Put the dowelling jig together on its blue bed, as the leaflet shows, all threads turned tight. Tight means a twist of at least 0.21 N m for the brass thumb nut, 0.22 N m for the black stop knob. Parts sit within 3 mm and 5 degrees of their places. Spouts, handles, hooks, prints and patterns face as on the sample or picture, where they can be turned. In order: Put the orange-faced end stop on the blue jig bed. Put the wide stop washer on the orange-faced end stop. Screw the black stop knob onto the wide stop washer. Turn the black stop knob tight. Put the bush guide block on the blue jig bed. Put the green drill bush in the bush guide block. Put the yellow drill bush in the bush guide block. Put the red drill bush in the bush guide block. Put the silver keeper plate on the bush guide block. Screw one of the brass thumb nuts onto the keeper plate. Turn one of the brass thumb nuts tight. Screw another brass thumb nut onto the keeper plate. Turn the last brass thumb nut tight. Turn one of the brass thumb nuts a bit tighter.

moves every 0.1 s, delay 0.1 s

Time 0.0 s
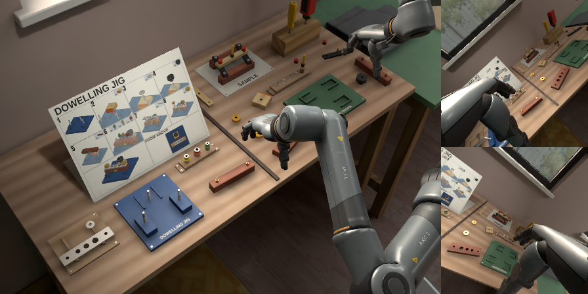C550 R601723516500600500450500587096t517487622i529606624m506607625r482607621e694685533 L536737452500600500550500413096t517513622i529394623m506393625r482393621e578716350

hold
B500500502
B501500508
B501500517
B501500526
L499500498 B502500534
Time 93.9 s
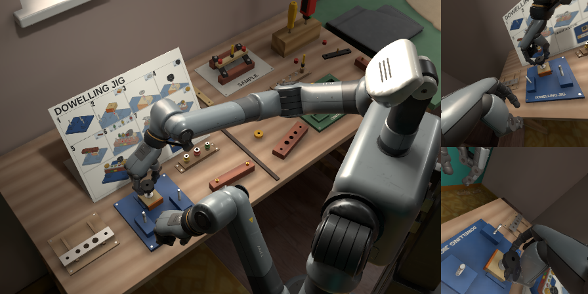C550 R455787460500600500424500435019t516521623i525568625m506544563r486543557e555748506 L479775411500600500594500467009t517471623i525436625m506456575r487459566e550786356

R500505500
R500505500
R500505500
R500504500
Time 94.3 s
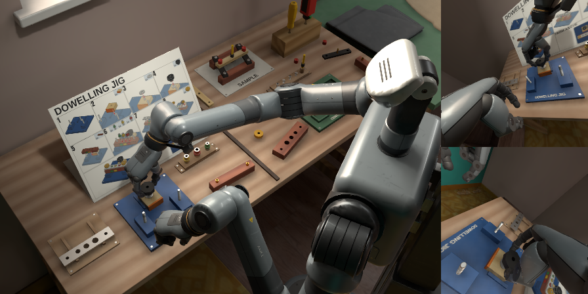C550 R455789460500600500424500435019t516521623i525568625m506544563r486543557e555749505 L479775411500600500594500467009t517471623i525436625m506456575r487459566e550786356

R500503500
hold
hold
R500501501500510500500t504513497
R501501501500522500500
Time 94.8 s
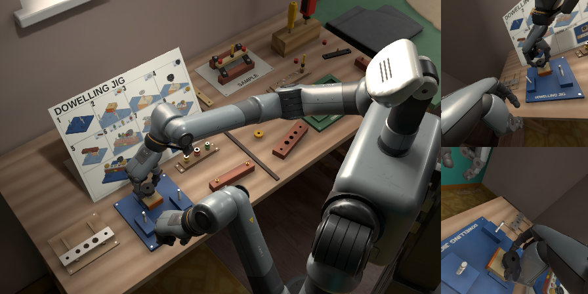C550 R455790460500600500424500435019t516521624i525568625m506544563r486543557e555749505 L479775411500600500594500467009t517471623i525436625m506456575r487459566e550786356

R501501501500533500500
R501501501500541500500
R502501501500546500500
R502501501501545500500e495500491
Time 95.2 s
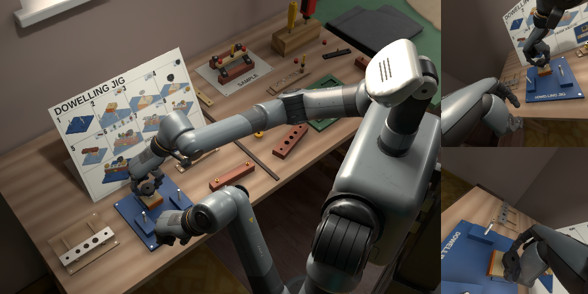C550 R455790460500600500403500474019t517521623i525568625m506544563r486543557e559755504 L479775411500600500594500467009t517471623i525436625m506456575r487459566e550786356

R502501501501537500500e490489496
R503500501501527500500t502510499i499490498
R508499502500515500500t500503499i500497499
R515498504t500499500i500500499
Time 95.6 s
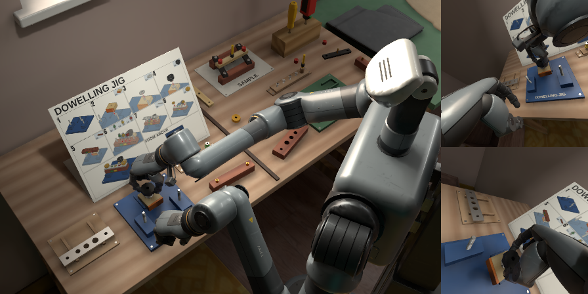C550 R456790460500600500404500529019t518521623i525569625m506544563r486543557e556754500 L479775411500600500594500467009t517471623i525436625m506456575r487459566e550785356

R522499510t499497500i500499499
R526499513500499499500t499495500i499495499
R530499507500492499500t500496500i499491499e520507522
R530499496500485500500t500495500i500495499m500500502r500499501e520505522
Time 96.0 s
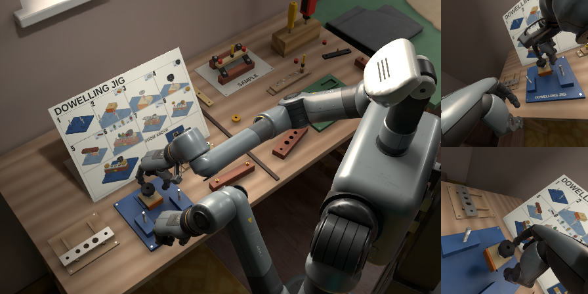C550 R463790465500600500406500534026t517520623i527581626m506544563r486543557e562758505 L479775411500600500594500467009t517471623i525436625m506456575r487459566e550785356

R520500481500482500500t500498501i500498500m500500506r500499505
R505501471500482499500i500501500r500499505 L500500498
R486500476500482499500i500501500m500500506r500499505
R473499487500482500500t501501500m500500505r500499505
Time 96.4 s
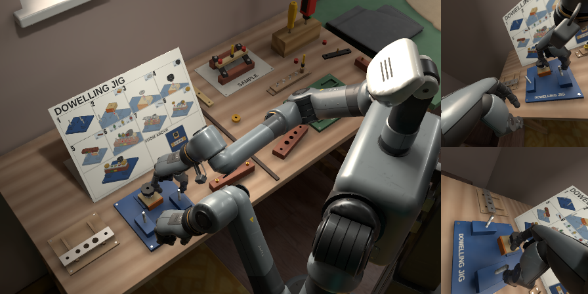C550 R471790458500600500401500510028t516516624i526575625m506544568r487542561e566759510 L479775411500600500594500467009t517471623i525436625m506456575r487459566e550785355

R471499498499482500500t506508500m500499505r500499504
R475501508499484500500t509513500m500500503r500499503
R482501517500491500500t503504500i500502500m500500502
R491499523t500500501
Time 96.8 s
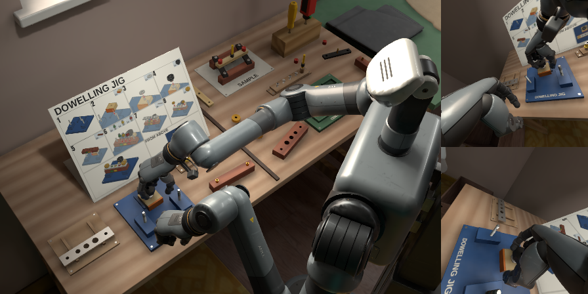C550 R461790457501600500401501484026t517517623i526575625m506544574r487541566e560753509 L479775410500600500594500467009t517471623i525436625m506456575r487459566e550785355

R501498529t499498500 L501499502
R510499529t499499500
R522500522i499491500 L501500502
R532500510i499487500 L502499502
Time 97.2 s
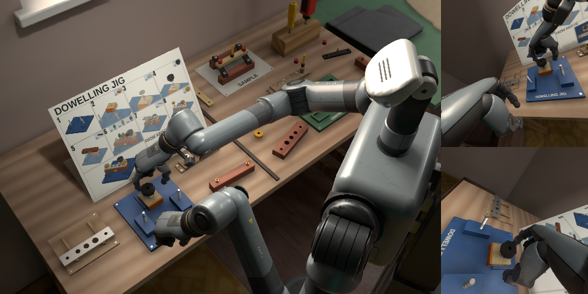C550 R460790466500600500402500481032t517517624i527587625m506544575r487540566e563752513 L479775410500600500594500467009t517471623i525436625m506456575r487459566e550785355

R531500486i499485500e515508509
R519500466i499490499e500505496 L502499498
R495500465i500499500
R476500474i500504500 L498501498
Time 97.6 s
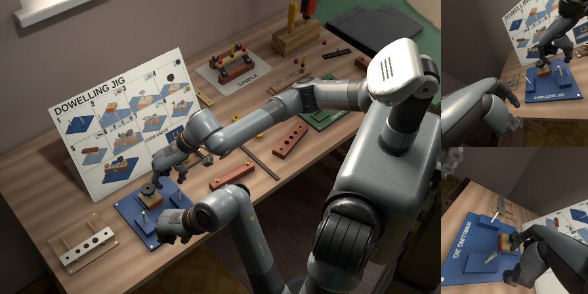C550 R471790463500600500402500482025t517516624i526572625m506544575r487540566e569755517 L480775411500600500594500467009t517471623i525436625m506456575r487459566e550786356

R472500491
R478500507
R486499518i500501500 L501499501
R492499522i500501500
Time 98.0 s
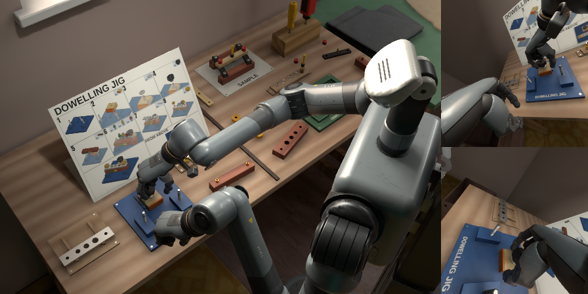C550 R461790457501600500402501481026t517517624i526575625m506544575r487540566e560753509 L479775410500600500594500467009t517471623i525436625m506456575r487459566e550786355

R500500527
R509501528i500494500
R523501522i499490500
R533500510i499487499 L502499501
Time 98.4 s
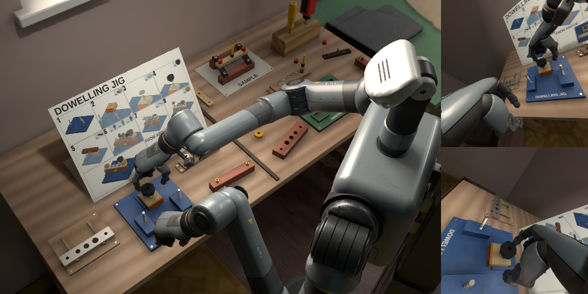C550 R459790466500600500402500481031t517517624i527585625m506544575r487540566e562752513 L478775410500600500594500467009t517471623i525436625m506456575r487459566e550786355

R531500485i499486499
R519500467i499493499
R496500465i500501500
R477501474i500504501 L499501498
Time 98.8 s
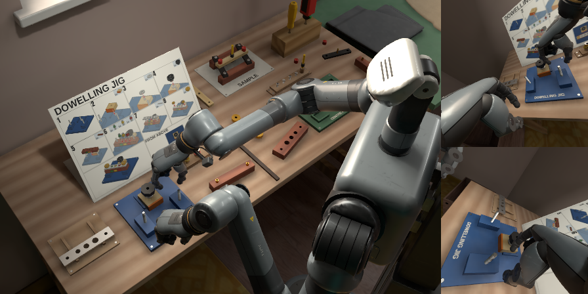C550 R471790463500600500402500482025t517516624i526571624m506544575r487540566e569756516 L479775411500600500594500467009t517471623i525436625m506456575r487459566e550786356

R473500491i501505501
R478500507
R485499518500500501500e495491503 L501499502
R491499522
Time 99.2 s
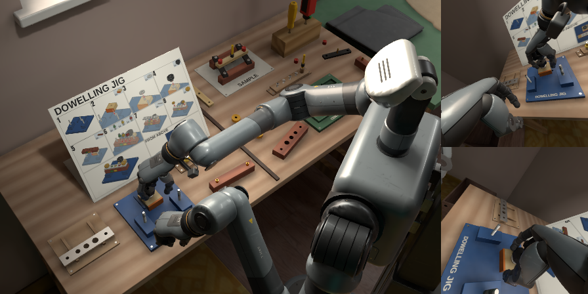C550 R461790457501600500402501481027t517517624i526576625m506544575r487540566e560753509 L479775410500600500594500467009t517471623i525436625m506456575r487459566e550786355

R500500527i500498499
R510500527i500494499
R523500522i499491499
R533500509i499488499
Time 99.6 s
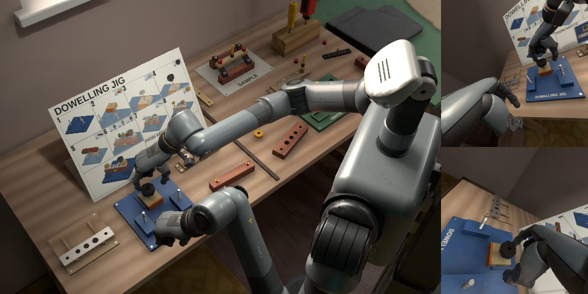C550 R459790466500600500402500481031t517517624i527585625m506544575r487540566e563752513 L479775410500600500594500467009t517471623i525436625m506456575r487459566e550786356

R531500485i499488499
R519500467i499493499
R496500464i500501500
R477501474i500504501 L498501498
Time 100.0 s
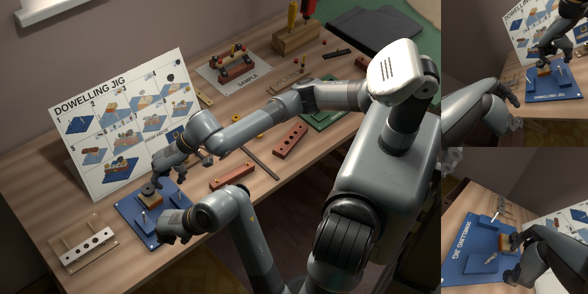C550 R471790463499600500402499482025t517516624i526571624m506544575r487540566e569756516 L479775411500600500594500467009t517471623i525436625m506456575r487459566e550786356

R473500492
R478500507
R485499517i500501500 L501499502
R491499523
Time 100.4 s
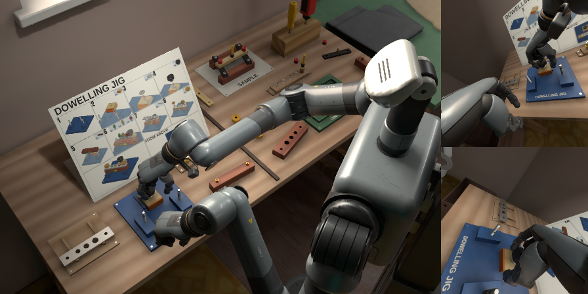C550 R461790457501600500402501481026t517517624i526575625m506544575r487540566e561753509 L479775410500600500594500467009t517471623i525436625m506456575r487459566e550786355

R500500527
R510500528e514499519
R523501521i499491500
R533501509i499488499
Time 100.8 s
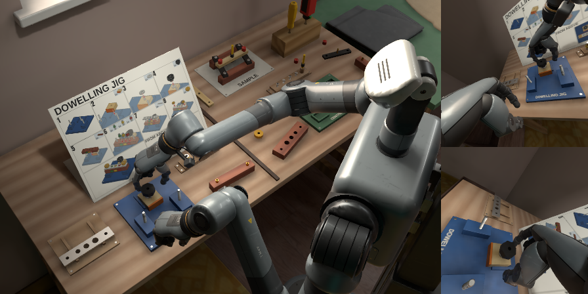C550 R459790466500600500402500481031t517517624i527585625m506544575r487540566e563752513 L478775410500600500594500467009t517471623i525436625m506456575r487459566e550786356

R531500485i499488499 L502499499
R519500467i499493499
R496501465i500501500
R477501474i500504501 L499501499
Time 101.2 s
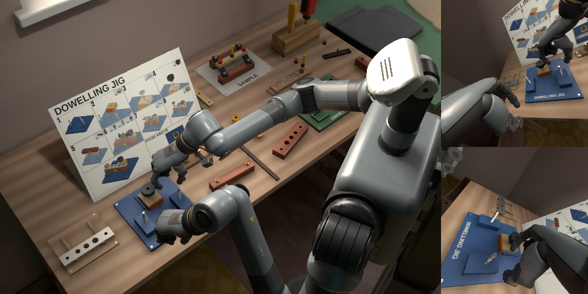C550 R471790463499600500402499482025t517516624i526572624m506544575r487540566e569756516 L479775411500600500594500467009t517471623i525436625m506456575r487459566e550786356

R473499491
R478500507
R485499518 L501499501
R491499521
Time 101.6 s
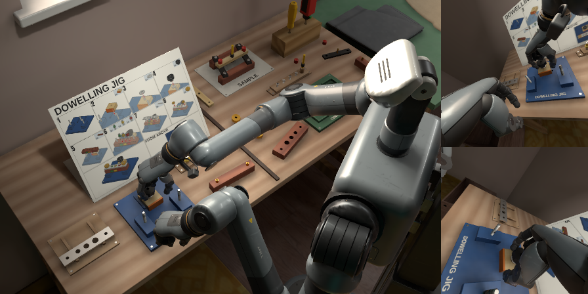C550 R461790457501600500402501481027t517517624i526576625m506544575r487540566e560753509 L479775410500600500594500467009t517471623i525436625m506456575r487459566e550786355

R495500516i500498499
R499500509i500495499
Ri500494499
hold
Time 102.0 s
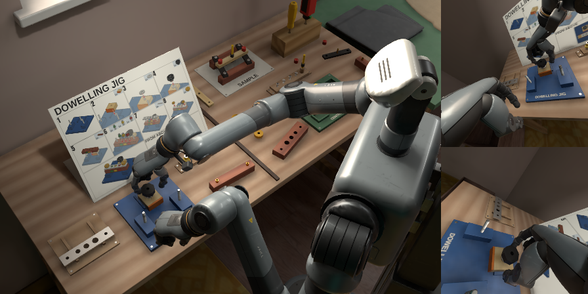C550 R458790462500600500402500481029t517517624i527580625m506544575r487540566e560752510 L479775411500600500594500467009t517471623i525436625m506456575r487459566e550786355

Ri499493499
Ri499492499
Ri499491499
Ri499491499
